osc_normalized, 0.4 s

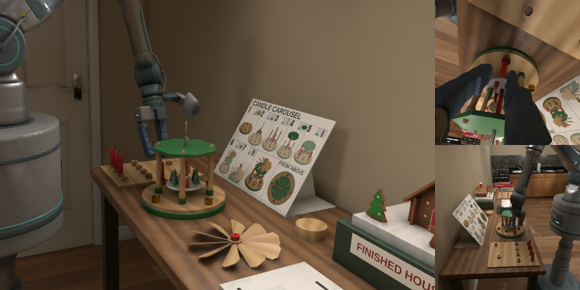R 499 -3 108, -3 -37 -93, 100 -9 0, 29. Base. Camera -234 -1080 481, 64 72 -25, 75 -66 5

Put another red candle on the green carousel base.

[-0.135, 0.467, 0.037, 0.010, -0.008, -0.068, 0.36, 0.000, 0.000, 0.000]
